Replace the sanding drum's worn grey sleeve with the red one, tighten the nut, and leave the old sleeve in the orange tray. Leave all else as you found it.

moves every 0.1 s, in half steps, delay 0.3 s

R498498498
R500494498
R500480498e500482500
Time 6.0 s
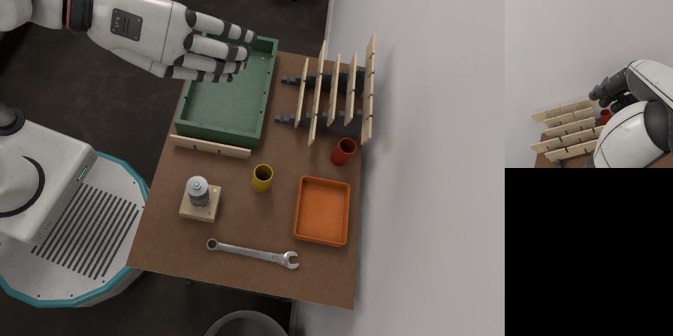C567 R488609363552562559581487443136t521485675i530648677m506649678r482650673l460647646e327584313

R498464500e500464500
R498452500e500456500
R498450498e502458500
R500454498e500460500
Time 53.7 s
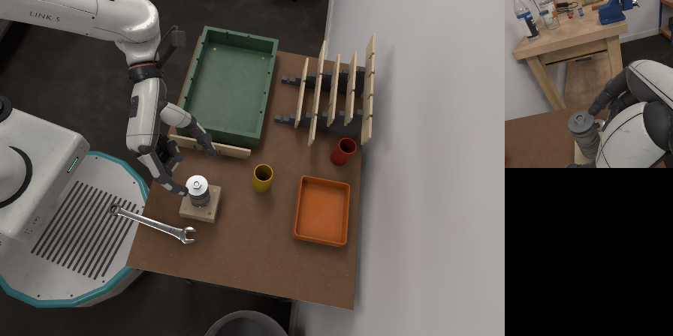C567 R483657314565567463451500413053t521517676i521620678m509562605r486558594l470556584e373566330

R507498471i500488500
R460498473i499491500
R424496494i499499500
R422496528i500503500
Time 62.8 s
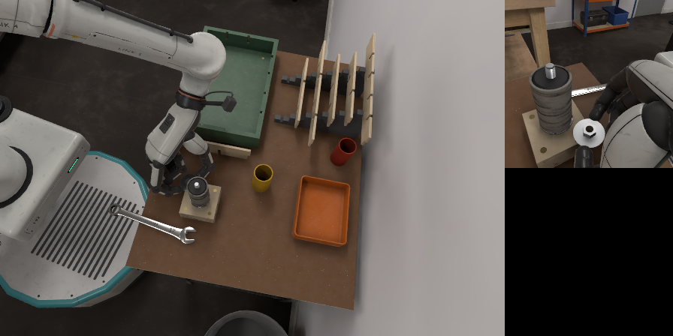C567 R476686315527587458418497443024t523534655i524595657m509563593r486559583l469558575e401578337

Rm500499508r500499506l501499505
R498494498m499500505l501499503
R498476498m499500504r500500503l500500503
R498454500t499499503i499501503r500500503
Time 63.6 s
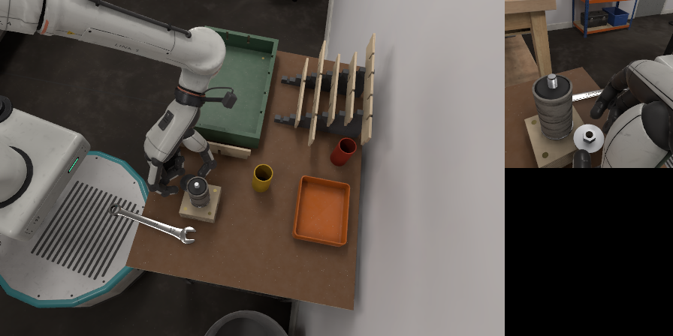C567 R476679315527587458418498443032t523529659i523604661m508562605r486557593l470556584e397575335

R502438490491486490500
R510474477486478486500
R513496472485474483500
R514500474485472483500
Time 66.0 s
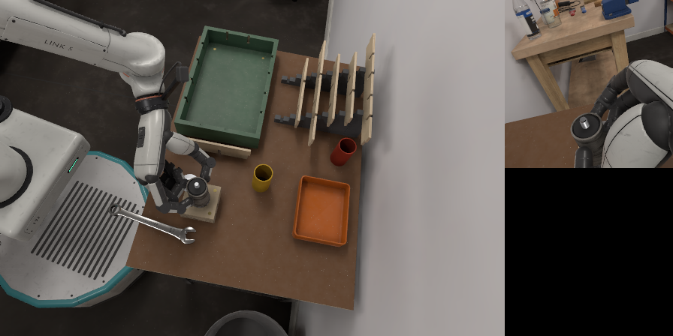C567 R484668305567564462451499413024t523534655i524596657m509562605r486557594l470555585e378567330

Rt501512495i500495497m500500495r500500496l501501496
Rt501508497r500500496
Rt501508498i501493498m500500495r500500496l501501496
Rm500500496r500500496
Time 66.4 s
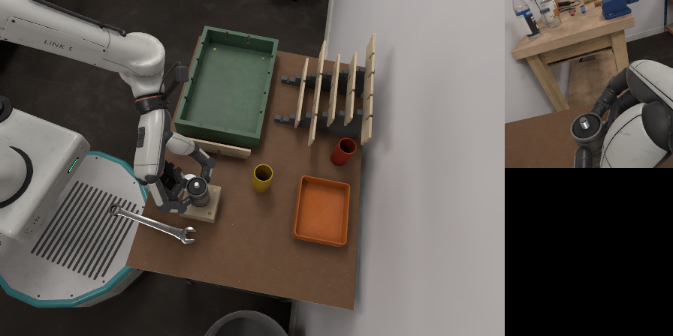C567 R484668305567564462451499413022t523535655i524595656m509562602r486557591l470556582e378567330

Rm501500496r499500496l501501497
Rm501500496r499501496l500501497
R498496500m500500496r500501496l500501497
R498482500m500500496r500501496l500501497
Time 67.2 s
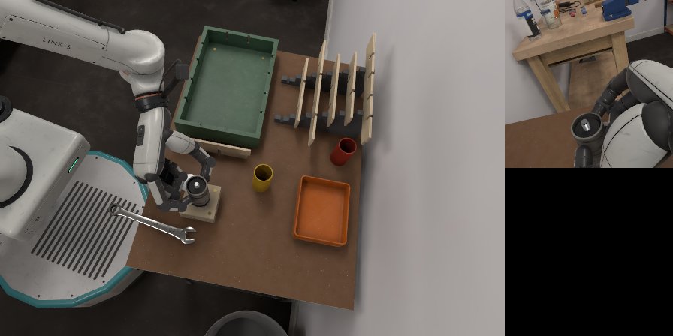C567 R484665305567564462451499413022t524535655i524595656m509562592r486558582l470558575e377567330

R502406498
R530420493m500500499r500502499
R559448487500500498500
R586482484500498500500
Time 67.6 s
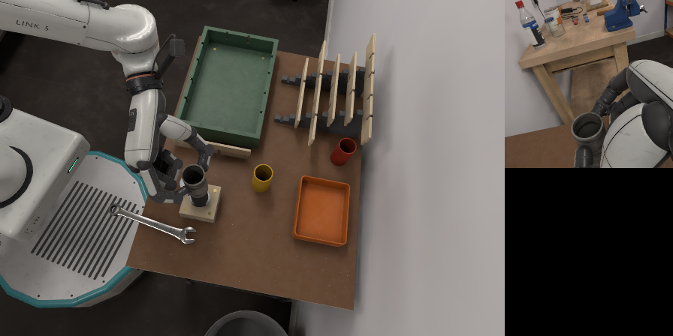C567 R484649305567564463452499412023t523535655i524595656m509564590r486560580l469559572e370565327

R596506481498496500500
R598524482498490498500
R594534481499484496500
R590542480500480498500
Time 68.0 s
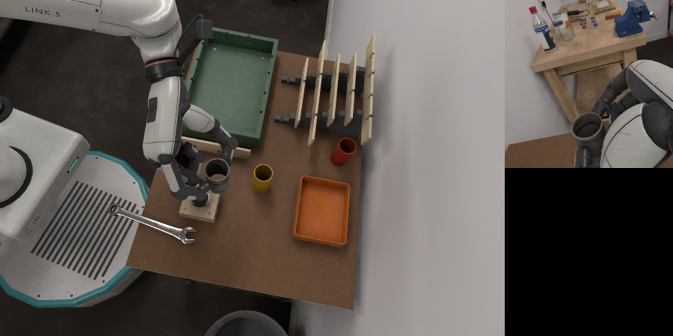C567 R499640303567565464452500412022t523535655i524595656m509564589r486561579l469559572e374566327

R588546482500478498500
R586548482500476498500
R586548480500476498500
R586548480500476498500
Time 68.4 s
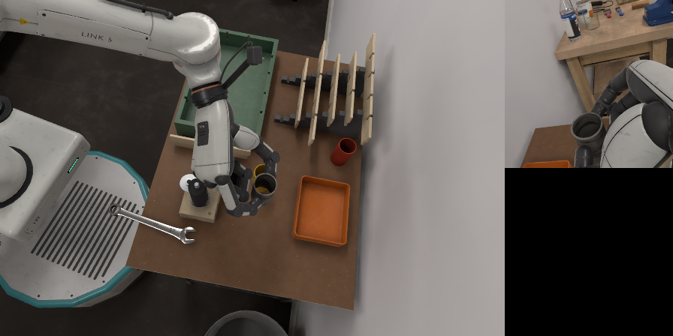C567 R520648299570565471462499407022t523535655i524595656m509564589r486561579l469559572e389571329

R586552482500476498500
R574558484500480498500
R559566487500484498500
R534566493500490498500
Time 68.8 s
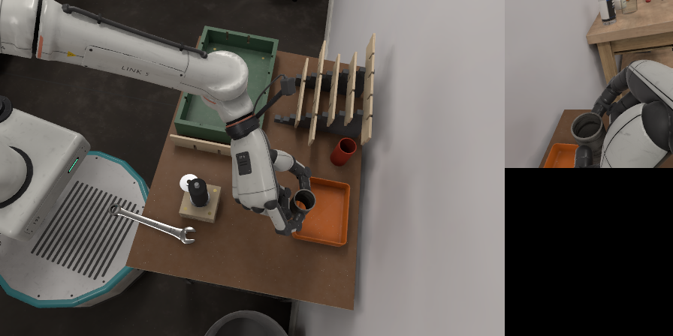C567 R540659296574565483478499402022t523535655i524595656m509564589r486561579l469559572e402577328

R509560497
R496546499
R496530499
R496514499
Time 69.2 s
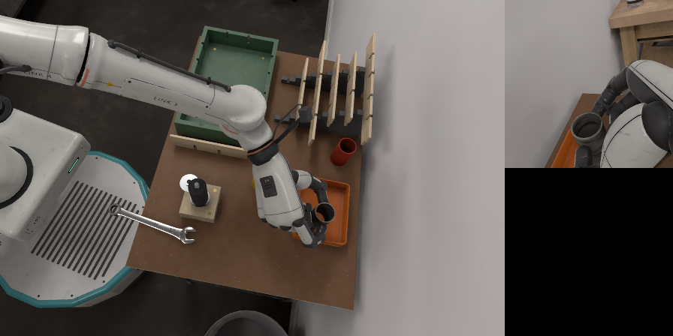C567 R552673294576565490488499401022t523535655i524595656m509564589r486561579l469559572e413585326

hold
hold
R498498500
Rt500505499i501495498
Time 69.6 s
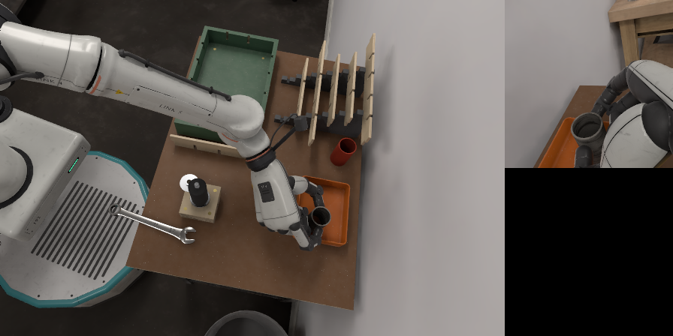C567 R551679294576564490488500401022t523535655i524595656m509564589r486561579l469559572e415587327

Rt500502499i500498499
Rt500499500i500501500
Rt500499500i500501500
Rt500498500i500502500
Rt500498500i500502500
Rt499494504i499507503m500499503r500499502l500499502
Rt497495506i498507505m500499508r500500505
Rt499498503m500497510r500498505l501497507
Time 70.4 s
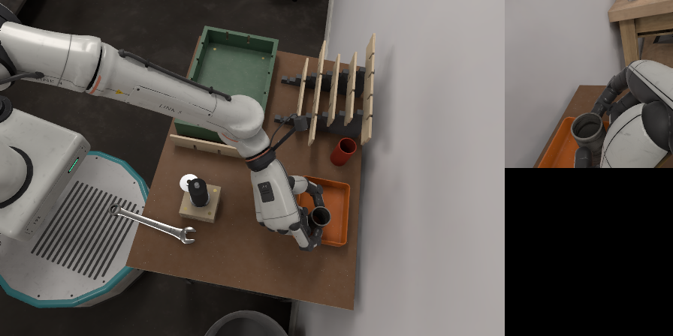C567 R551679295576565491488500401026t523533655i524597656m509564589r486561579l469559572e415587327

Ri499501501m500499510r500497509l501498504
R498494500m500500508l501498508
R498480500m499501506r500501505
R498460500501500504500r500500503l501499506
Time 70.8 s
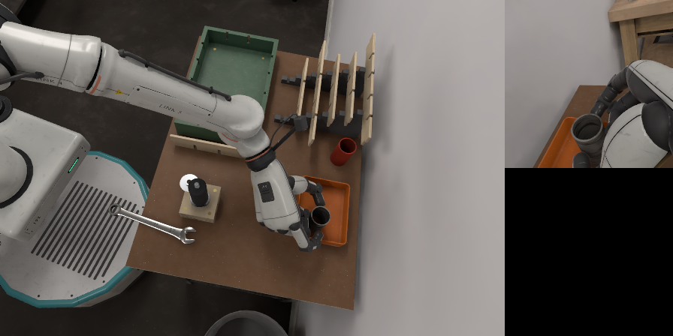C567 R551679295576565491488500401034t521528660i522604661m509562596r486560584l469558575e415587327

R500438500501496508500r500500503l501500502
R502426502500492510500m500500501r500499502l501500501
R505446509498482512500r500499502
R510474514498472512500
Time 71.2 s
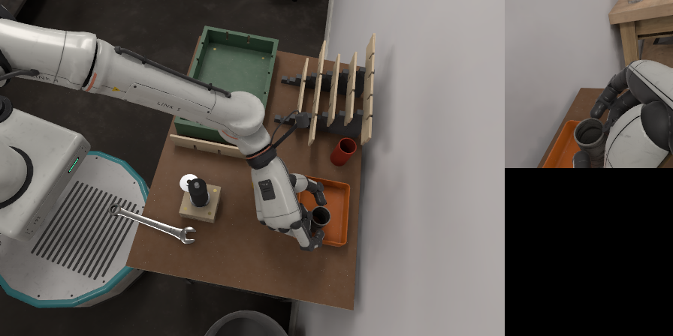C567 R551675295575565491488500401032t522529659i522603660m509562605r486559591l469556583e414586326

R512492516498468512500l500500501
R512490516498466512500
R510490516498466512500
R510490516496466512500
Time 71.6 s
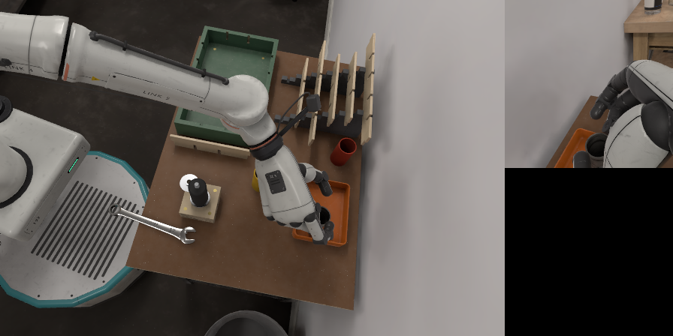C567 R553665297570572499501498400032t522529659i522603660m508562606r486557594l470556584e409582325

R512492516496468512500
R511492518498468512500
R511492518498466510500
R511490518498466510500
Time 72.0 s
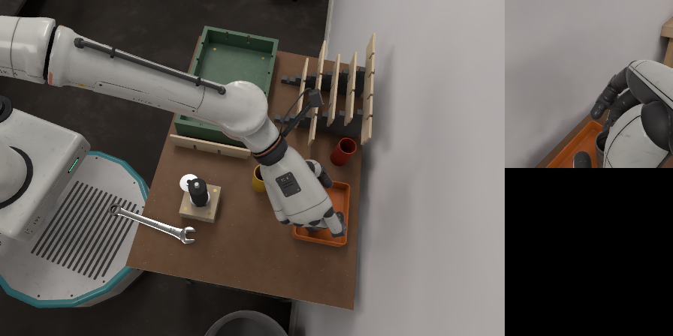C567 R555664302561578514526496404032t522529659i522603660m508562606r486557594l470556585e407580322

R513494520500466510500
R513496522501466506500
R513500520502466502500
R513502522504466501500
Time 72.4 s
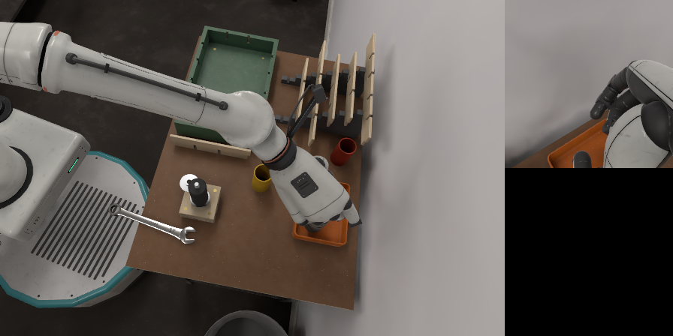C567 R558663307549583525549497413032t522529659i522603660m508562606r486557594l470556585e407580320

R511504522504468499500
R511506520507468497500
R511508520509468497500
R511508520509470495500
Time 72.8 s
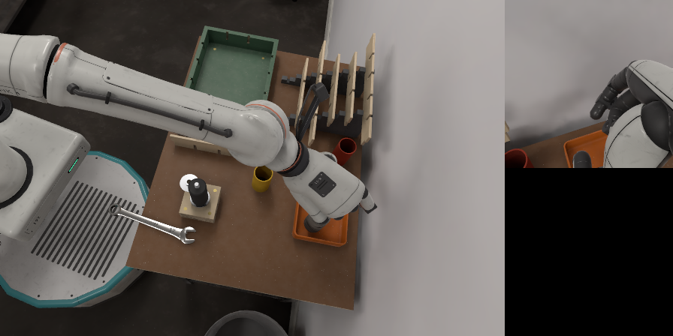C567 R560663313537585537570500429032t522529659i522603660m509562606r486557594l470556585e410583317

R510510524509470495500
R512512524509468495500
R514510525509466493500
R514510527509466493500
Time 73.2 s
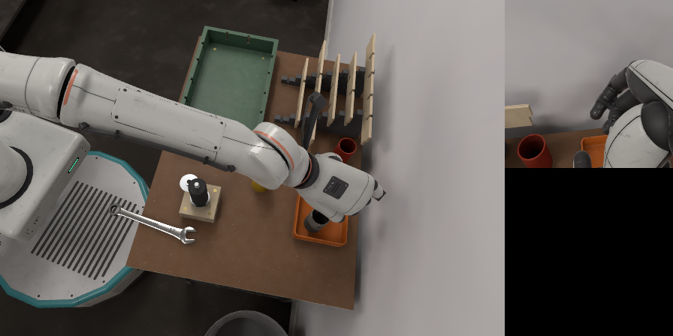C567 R563665318529583548585501447032t522529659i522603660m509562606r486557594l470556585e415586314

R514516525511468494500
R515526521513474496500
R514532514513480496500
R511530510511486498500
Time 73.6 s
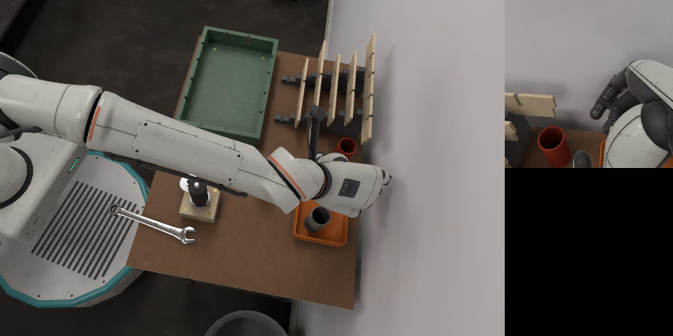C567 R566668325516580558596500473032t522529659i522603660m509562606r486557594l470556585e424597309

R509522506508490499500
R507516505i499505501
R504512503i499508501
Ri499509501
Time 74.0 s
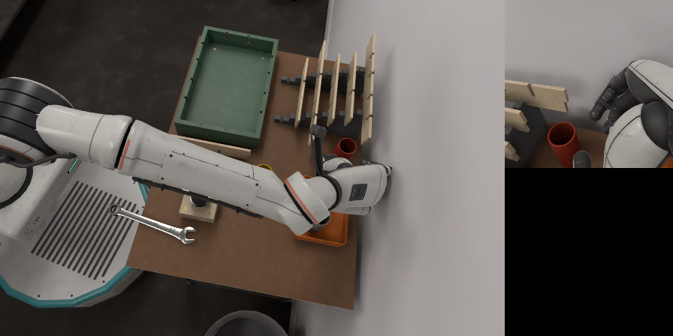C567 R568673328511575565599498486029t522529659i523599660m509562606r486557594l470556585e430605307

Ri499510500
R499506504500498510500i498511500
R491502505498504512500i498512500
R485496504494510513500i498511500
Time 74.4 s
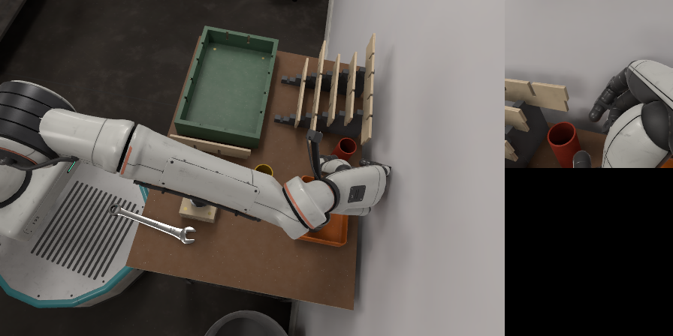C567 R569673328513575565599495486029t522529659i523598661m509562606r486557594l470556585e429605307

R487494504490518514500
R490492509486524514500
R495494515484528514500i500498500
R499494516484530514500i501494500
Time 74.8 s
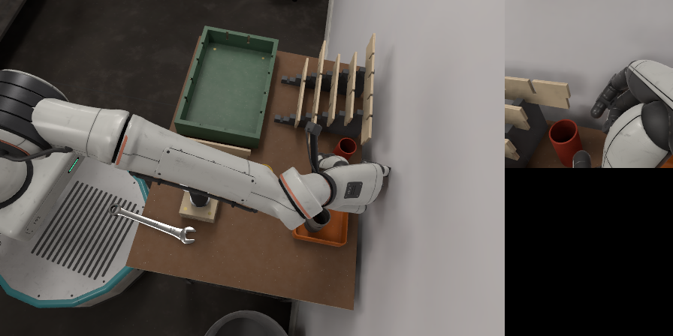C567 R568674329514577562598498481034t522529659i522608661m509562606r486557594l470556585e427600309

R502498514484530512500i501493500
R504496513484528510500
R504496513484528512500
R504496511484526510500
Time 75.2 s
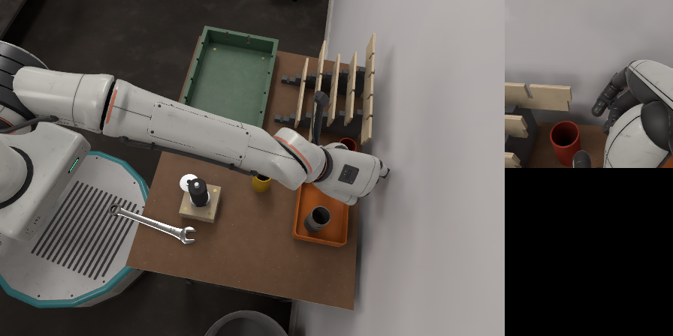C567 R567673331519584551592503461034t522529659i522609661m509562606r486557594l470556585e423594316

R505498509487520506500
R501500504491514505500
R500498500495508503500
R498498500
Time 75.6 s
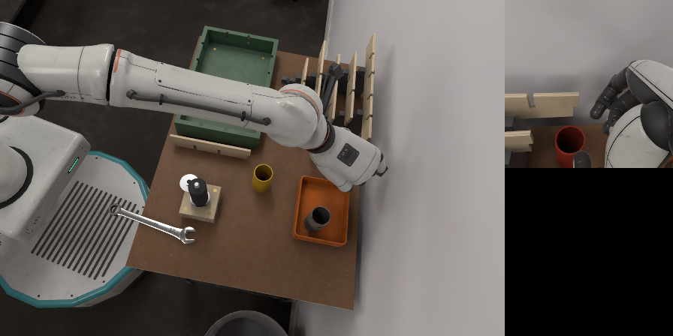C567 R569672333522591536581504441032t522529659i522604661m509562606r486557594l470556585e424595324

hold
hold
hold
R498504510
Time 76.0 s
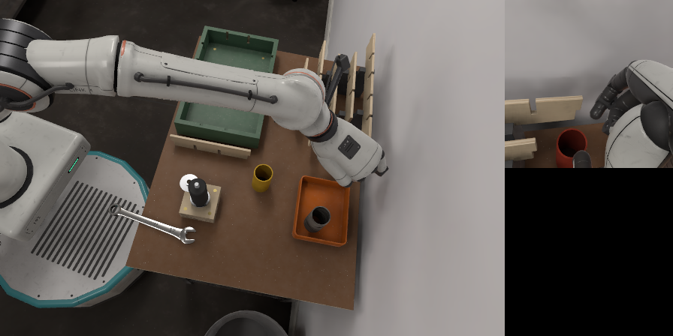C567 R570672333522592533578503437032t522529659i522604661m509562606r486557594l470556585e424596325

R499510518
R501516520
R500518514
R498518510
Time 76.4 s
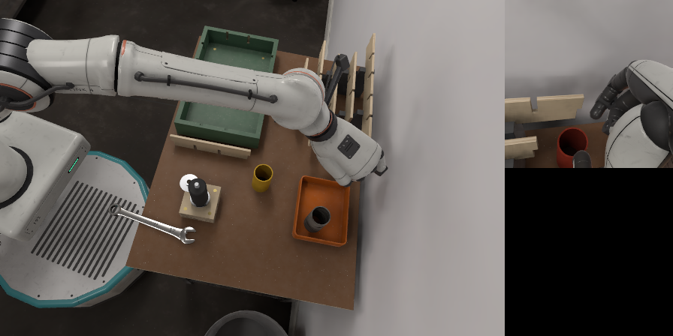C567 R570673334522592533578503437032t522529659i522604661m509562606r486557594l470556585e424596325

R499518506
R500516502
R498516502
hold
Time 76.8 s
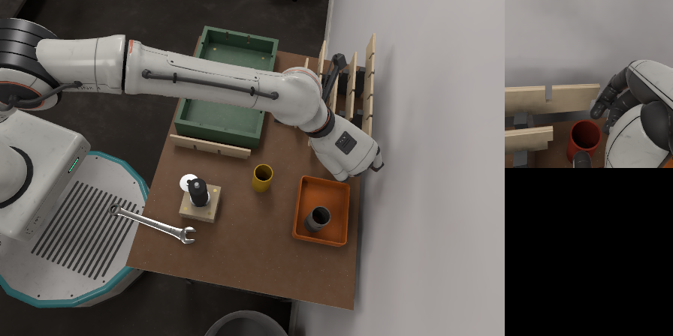C567 R570677338522592532578503438032t522529659i522604661m509562606r486557594l470556585e425598327

hold
hold
Rt501502496i501497496
Rt502505495i501495495
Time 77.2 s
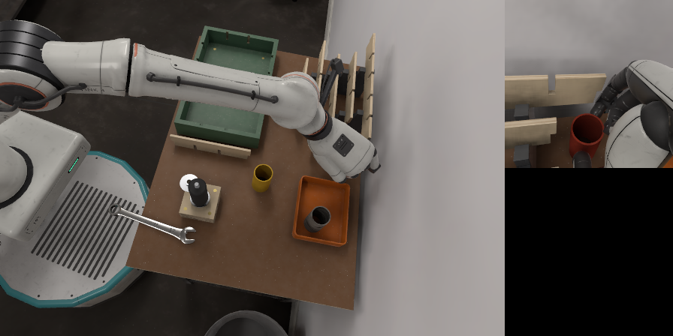C567 R570681338522592532578503438032t522529659i522604661m509562606r486557594l470556585e426599327

Ri501495496
Ri501496499
Rt500502500i500495500
Ri500495500
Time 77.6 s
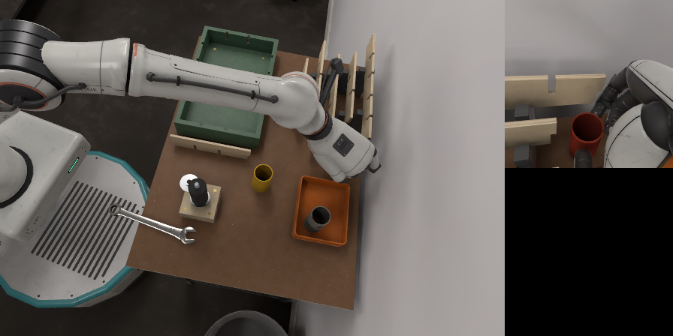C567 R570681338522592532578503438027t523533655i523600657m509562606r486557594l470556585e426598327

Rt500503500i500495500
Ri500499499r500500499l500500499
Rt501505499i501498499m500500497r500500497l500500497
Rt501507498i501495498m500499495r500500496l501500496
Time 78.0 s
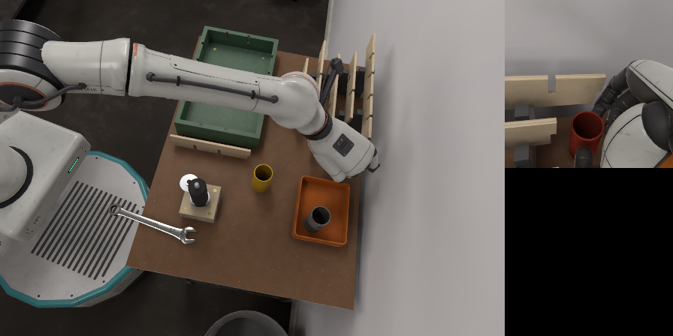C567 R570681338522592532578503437023t523534655i524596657m509562606r486557594l470556585e426598327

Rr500500496l501501496
Rt501506498i501494498m500500495r500500496l501501496
Ri501494498m501500495r500500496l501501496
Rr500500496
